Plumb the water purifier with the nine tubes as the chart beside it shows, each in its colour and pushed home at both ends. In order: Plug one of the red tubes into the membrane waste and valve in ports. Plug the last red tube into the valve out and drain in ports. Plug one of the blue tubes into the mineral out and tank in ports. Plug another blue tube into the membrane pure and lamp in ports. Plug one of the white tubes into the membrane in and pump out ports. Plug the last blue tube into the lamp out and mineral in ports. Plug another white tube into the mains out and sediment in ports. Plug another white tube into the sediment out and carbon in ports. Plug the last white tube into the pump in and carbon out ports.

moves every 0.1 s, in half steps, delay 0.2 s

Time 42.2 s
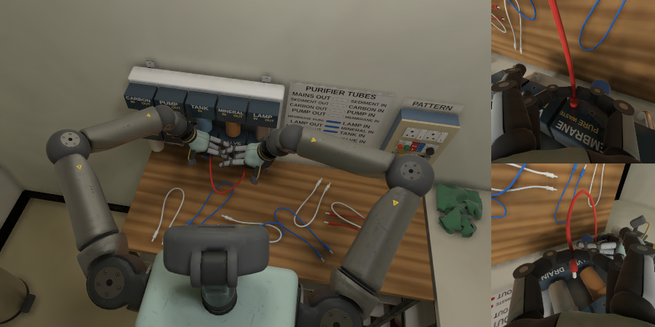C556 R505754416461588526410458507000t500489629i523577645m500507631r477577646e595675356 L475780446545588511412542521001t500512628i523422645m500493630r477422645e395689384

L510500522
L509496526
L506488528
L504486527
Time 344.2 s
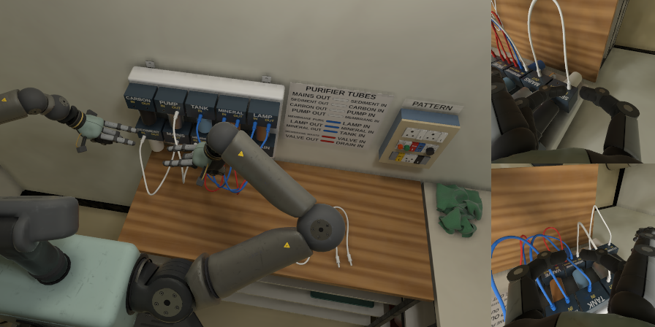C556 R471734399465592520409462515018t500482629i523600632m500517630r477602629e543680327 L390758443551585511415548520018t500519629i523397629m500483631r477397629e295685387

L418490426491500484500
L419490426491500484500
L419490426491500486500
L421492428493500486500
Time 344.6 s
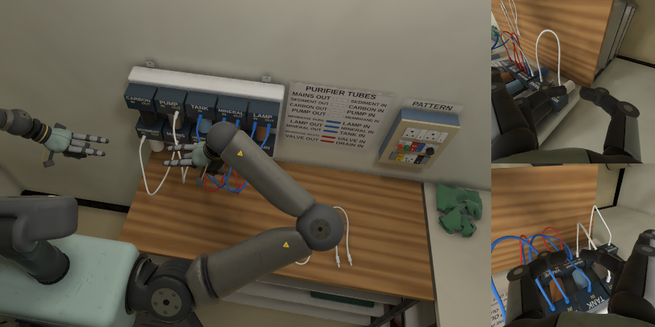C556 R471734399465592520409462515018t500482629i523600632m500517630r477602629e543680328 L372756426561579507422560516018t500519629i523397629m500483631r477397629e275694367

L438492444494500489500
L457494462495500493500
L479496481496500497500
L493498492
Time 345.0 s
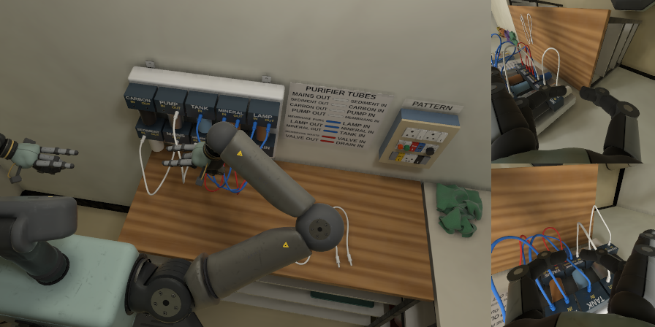C556 R471734399466592520409462515018t500482629i523600632m500517630r477602629e543680328 L356754411570571504429569513018t500519629i523397629m500483631r477397629e264710345

hold
hold
hold
hold
